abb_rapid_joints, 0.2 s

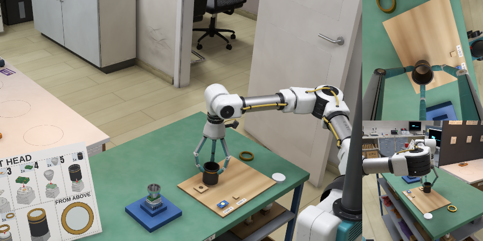R joints 106 44 -96 105 98 -90 -67, 606 -193 77, 0 0 -100, -60 80 0, 53, tips 0 -33 199, 29 17 199, -27 16 199. Torso joints 288. Base. Camera -357 993 1170, 59 -62 -51, -71 -71 4
MoveAbsJ [106.1,44.2,-96.2,104.7,97.9,-89.7,-66.9], vmax, fine, tool0;
g_MoveTo 52.5;
Set_thumb [0.0,-33.0,198.6];
Set_index [28.6,16.8,199.1];
Set_middle [-27.3,16.2,199.0];
Set_torso [287.9];
Set_base [0.0,0.0,0.0];

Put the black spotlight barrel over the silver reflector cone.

MoveAbsJ [108.3,41.5,-93.7,103.6,100.0,-92.7,-73.9], vmax, fine, tool0;
g_MoveTo 37.5;
Set_thumb [0.0,-16.8,194.7];
Set_index [6.4,3.0,192.1];
Set_middle [-5.5,3.6,192.1];
